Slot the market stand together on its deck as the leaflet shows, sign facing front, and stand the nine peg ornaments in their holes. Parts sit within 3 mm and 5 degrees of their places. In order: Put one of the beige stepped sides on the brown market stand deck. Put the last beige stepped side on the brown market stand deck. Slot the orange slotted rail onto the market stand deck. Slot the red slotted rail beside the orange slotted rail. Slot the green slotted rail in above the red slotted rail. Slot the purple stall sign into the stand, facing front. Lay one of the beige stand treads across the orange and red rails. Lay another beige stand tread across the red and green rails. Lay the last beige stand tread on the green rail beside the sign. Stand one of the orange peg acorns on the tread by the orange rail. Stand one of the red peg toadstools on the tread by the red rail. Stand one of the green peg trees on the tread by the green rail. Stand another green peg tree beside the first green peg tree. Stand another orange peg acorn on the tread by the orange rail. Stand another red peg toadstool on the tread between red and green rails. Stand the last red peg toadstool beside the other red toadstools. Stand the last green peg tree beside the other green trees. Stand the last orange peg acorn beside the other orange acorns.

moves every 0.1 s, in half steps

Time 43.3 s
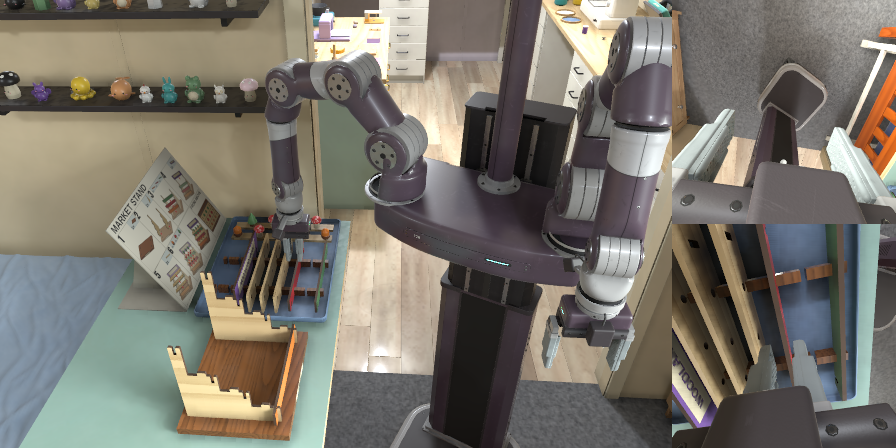C537 R464748545501600499600499492020e471622541 L596691406500600500400500507094e603571433

R502562501
R500550500
R501536498
R501524498
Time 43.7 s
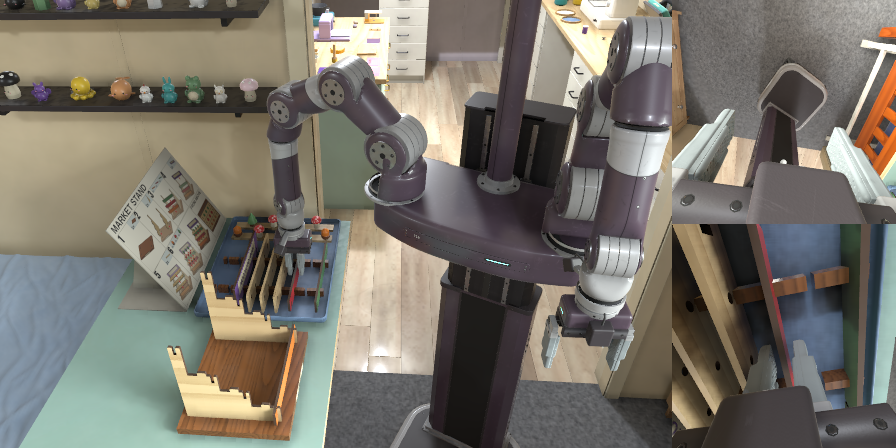C537 R464760545501600499600499492020e471633541 L596691407500600500400500507094e603571433

hold
R502504501
hold
hold
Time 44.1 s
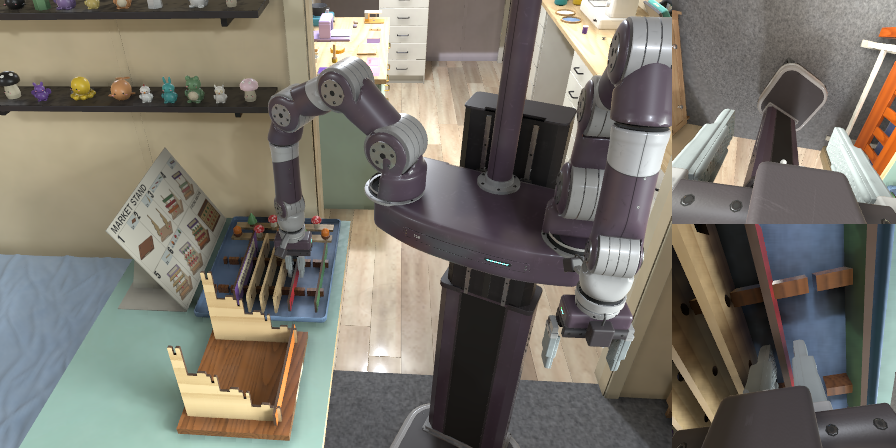C537 R464761545500600499600499492020e472635541 L596691406500600500400500507094e603571433

R500500500502500501480
hold
R501502498500500500500
R503502499
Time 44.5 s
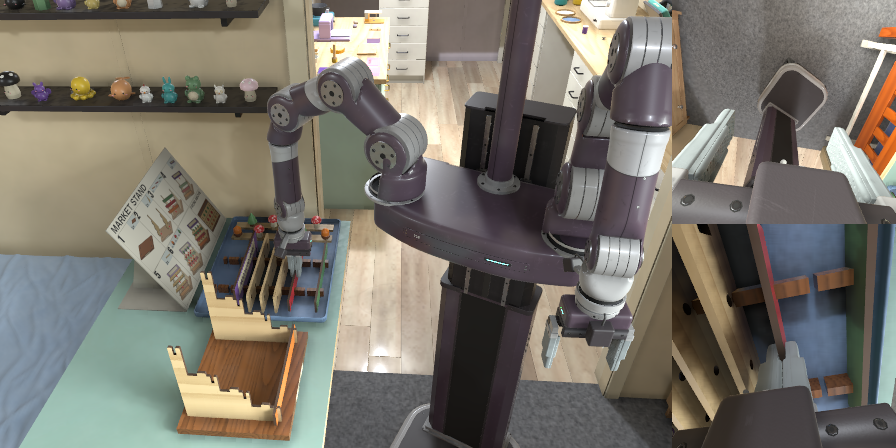C537 R464761545500600500600500492005e471634541 L596691407500600500400500507094e603571433

R503498499
R503476499
R503448499
R504422495
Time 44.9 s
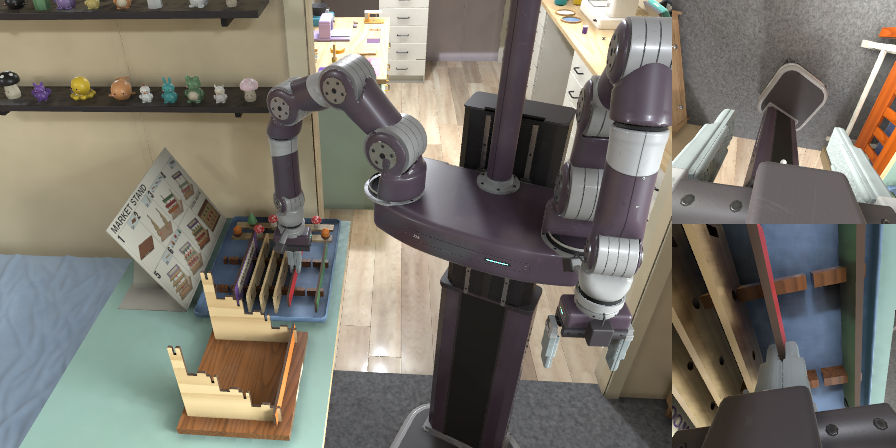C537 R464757545500600499600500492005e472629541 L596691407500600500400500507094e603571433

R503404491
R501398479
R499402466
R495414447
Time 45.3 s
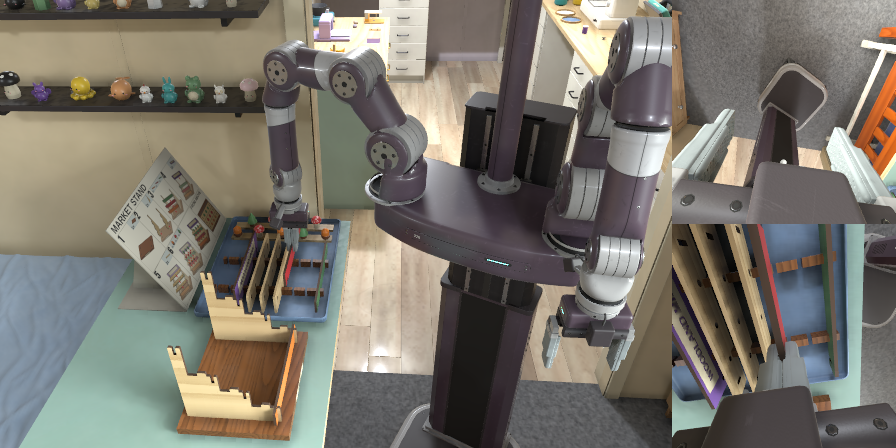C537 R463736542500600500600500492005e472607537 L596691407500600500400500507094e603571433

R492426430
R489446414
R487462403
R485480394
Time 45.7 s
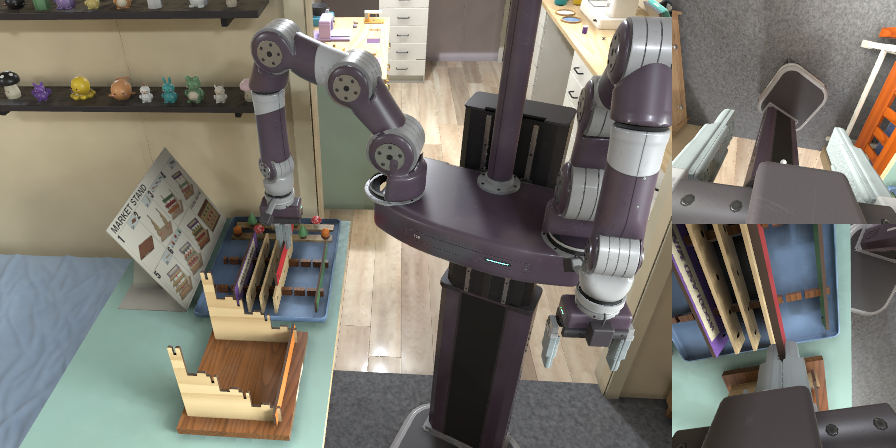C537 R461720524500600501600500492005e469594522 L596691406500600500400500507094e603571433

R482492391
R482502391
R482506392
R481508394
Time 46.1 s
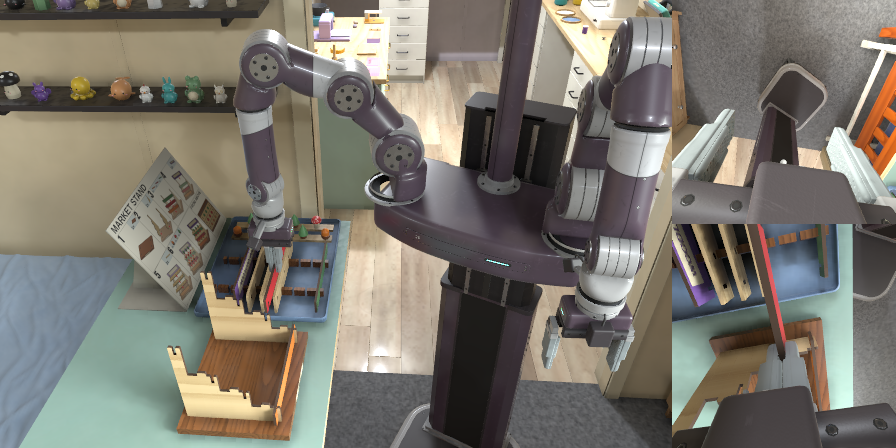C537 R458720503501600501600499492005e465594501 L596691406500600500400500507094e603571433

R479508394
R483506408496500501500
R486504423
R488504430e511506449 Le501498503
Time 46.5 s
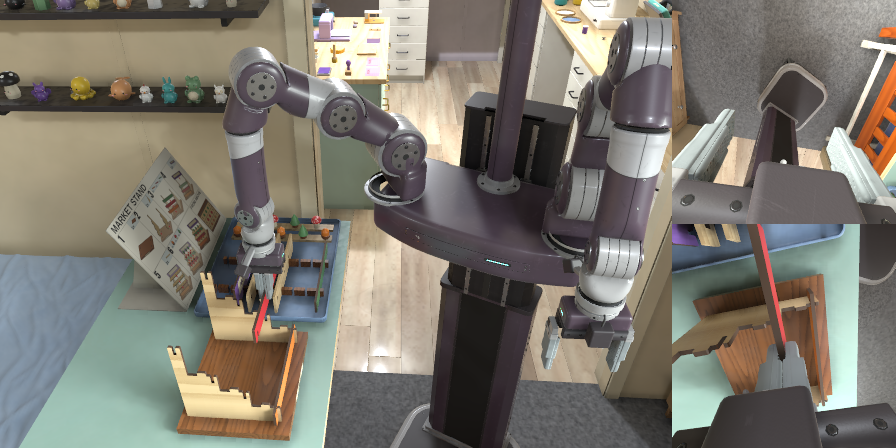C537 R454722481500600499600500492005e463596485 L596691406500600500400500507094e602570432

R483506418
R485508402
R484522410
R491550432
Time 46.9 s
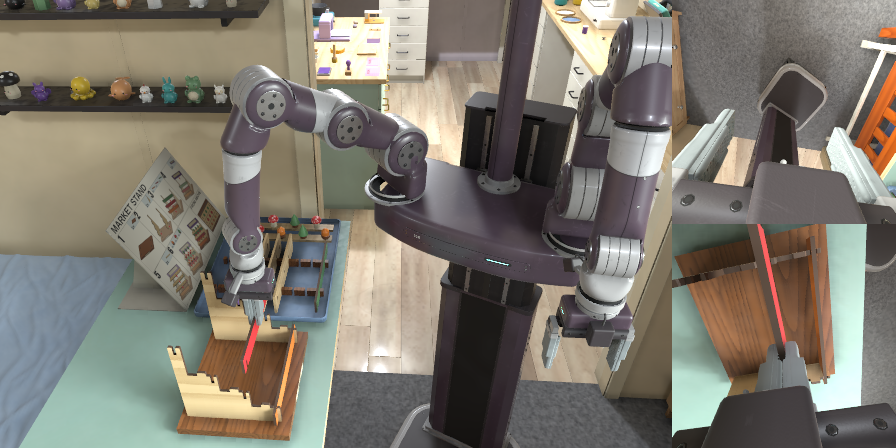C537 R451725463501600500600499492005e466601472 L596691406500600500400500507094e603571433

R494552462
R498540487
R502524501
hold
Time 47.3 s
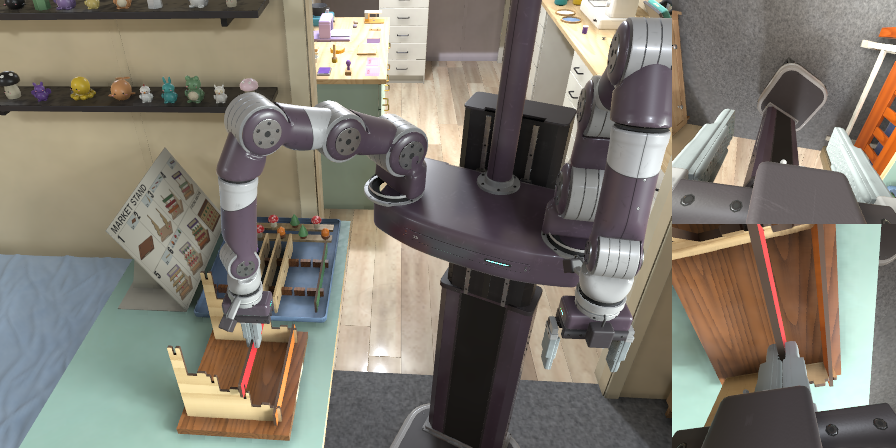C537 R450734458501600499600499492005e464609468 L596691406500600500400500507094e603570433

hold
hold
R501512498
R500524500
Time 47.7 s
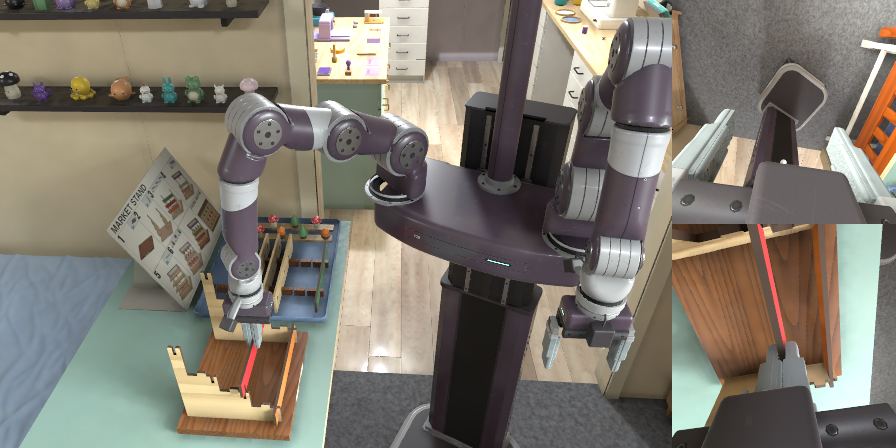C537 R450735457500600499600499492005e464610467 L596691406500600500400500507094e603571433

R501526503
R501522503
R502516501
R502510501
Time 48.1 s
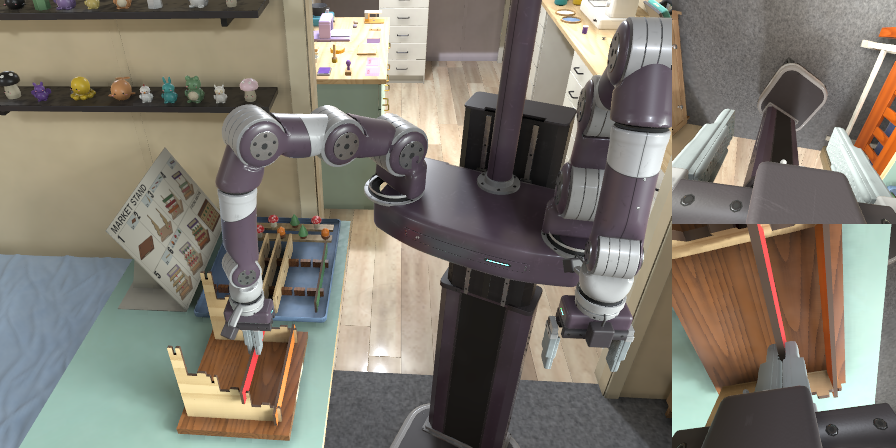C537 R450739458501600499600499492005e462614467 L596691406500600500400500507094e603571433

R502508501
R502508501
R502506501
hold
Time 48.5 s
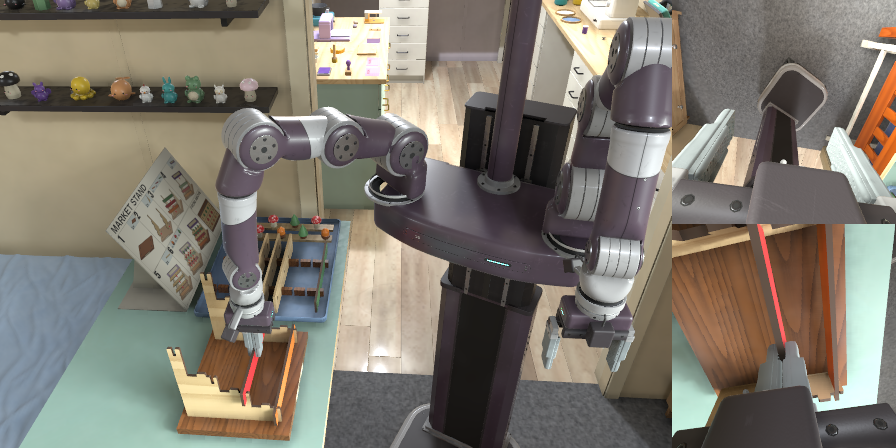C537 R450741458500600499600500492005e462615466 L596691406500600500400500507094e603571433

hold
hold
hold
R503500503
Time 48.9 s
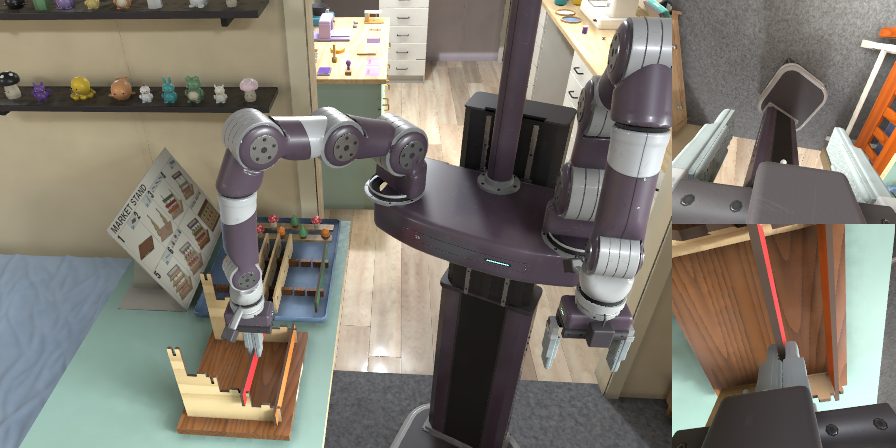C537 R450741458500600499600500492005e462615466 L596691406500600500400500507094e603571433

hold
hold
hold
R504508501
R504516501
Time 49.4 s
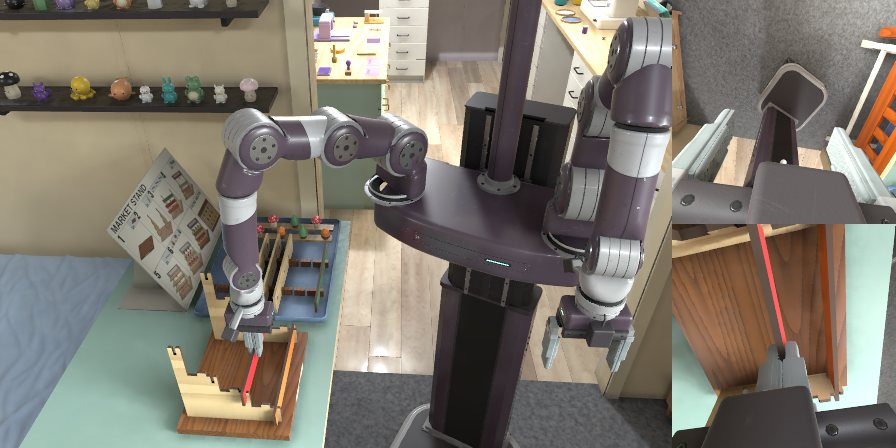C537 R450741458500600499600500492005e462616466 L596691406500600500400500507094e603571433

R502520501
R502518501
R502512501
hold
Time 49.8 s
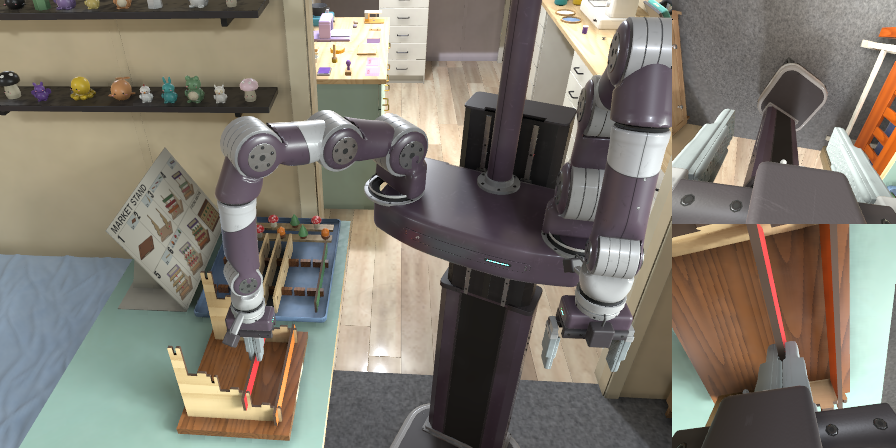C537 R450745458500600499600500492005e461619466 L596691406500600500400500507094e603570433

hold
hold
R502504501500500500515
hold
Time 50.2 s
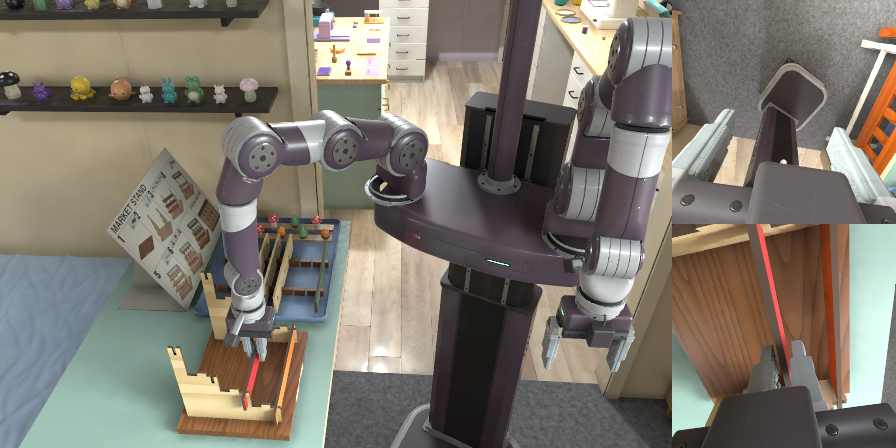C537 R450745458500600500600500492020e461619466 L596691406500600500400500507094e603571433

hold
hold
R501496503
R503474503
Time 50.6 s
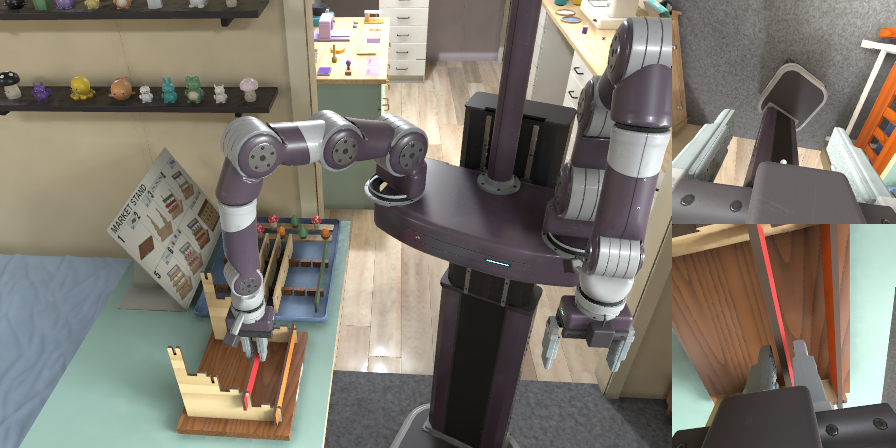C537 R450744458500600500600500492020e461619466 L596691406500600500400500507094e603571433

R504450506
R512434527500500500503
R521432549500500500504
R521458551
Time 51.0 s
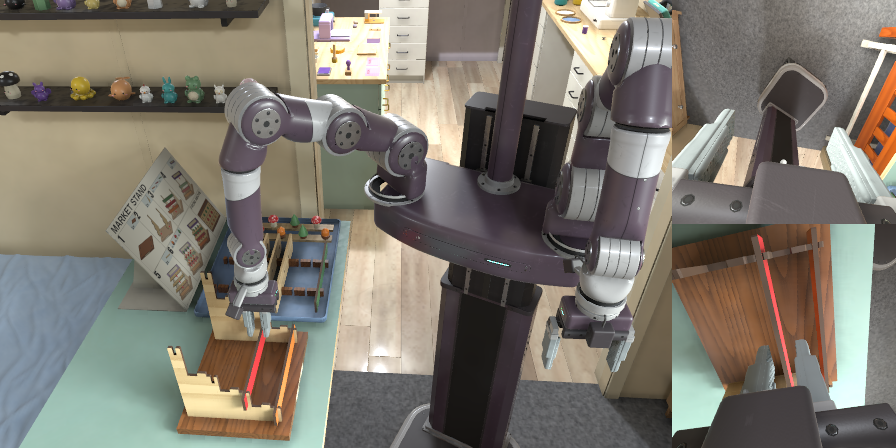C537 R452730465499600499600500492024e464605471 L596691406500600500400500507094e603571433

R517488544501500498500
R514504539
R513506536
R516506539
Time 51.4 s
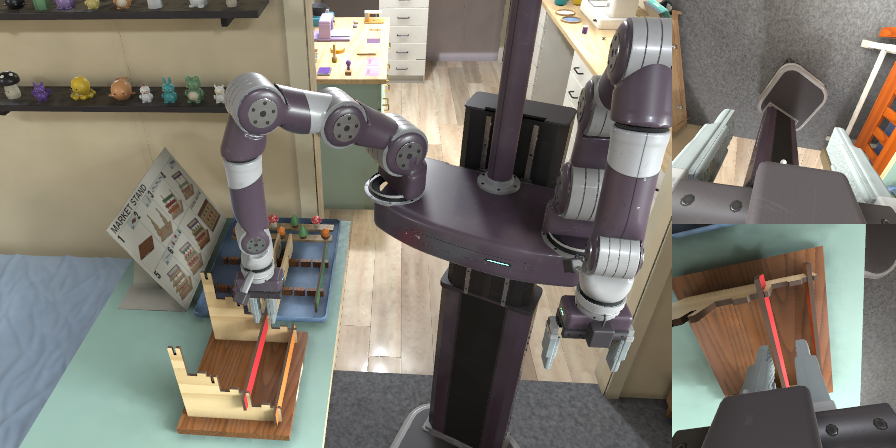C537 R455730473500600500600500492024e463603476 L596691406500600500400500507094e603571433

R520506547498500499503
R528510567
R533514583498500499504
R536516594
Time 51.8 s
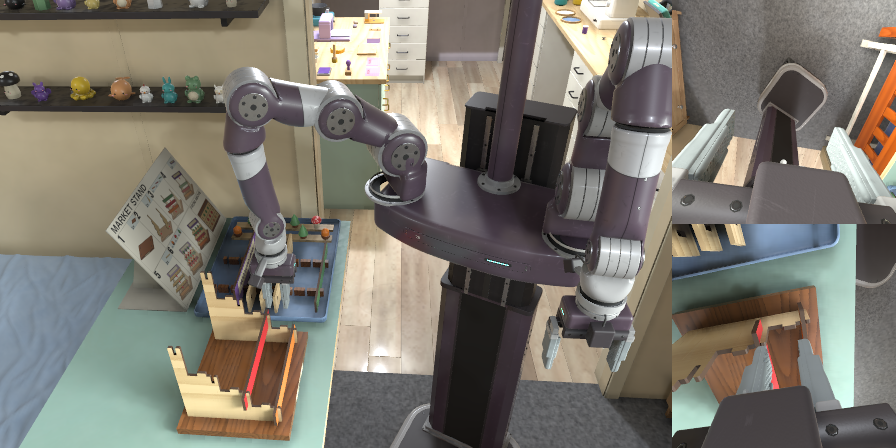C537 R461732488501600499600499492029e459605487 L596691406500600500400500507094e603571433

R537516601502500501503
R537518601
R539518604
R539518604
